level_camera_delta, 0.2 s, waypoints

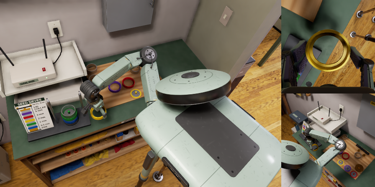R -132 1035 618, 9 99 12, 79 0 -62, 88. Base. Camera 1975, 8 80 59, 99 -11 0

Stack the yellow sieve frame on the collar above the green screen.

R466490459499502500493 B500500500
